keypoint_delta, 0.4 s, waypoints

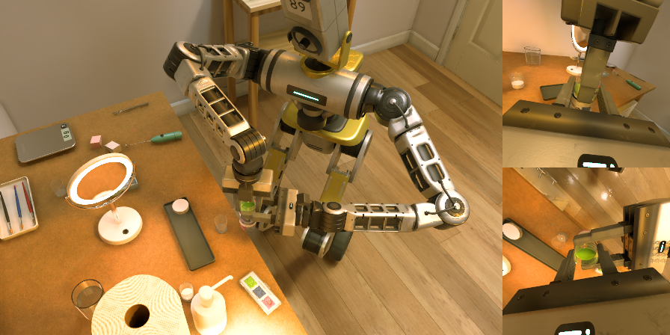R -8 837 618, 0 100 -1, 99 0 -14, 39. L -10 841 620, -99 0 15, 15 0 99, 40. Base. Camera 1706, 0 75 67, 100 0 0

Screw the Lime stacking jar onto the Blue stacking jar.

R500500500539499496462499507 L500500499498500490501499510
